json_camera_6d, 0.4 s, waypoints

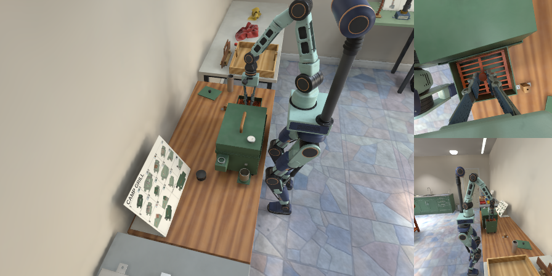R 256 -219 1669, 3 81 58, -97 -12 22, 20. Base. Camera 1304, -5 -68 -74
{"arm": {"position": [0.256, -0.219, 1.669], "rotation": [-0.252, 0.568, -0.783, -0.967, -0.121, 0.224], "gripper": 0.020}, "base": [0.000, 0.000, 0.000]}

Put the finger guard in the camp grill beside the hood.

{"arm": {"position": [0.257, -0.215, 1.672], "rotation": [-0.253, 0.569, -0.782, -0.967, -0.123, 0.223], "gripper": 0.000}, "base": [0.000, 0.000, 0.000]}
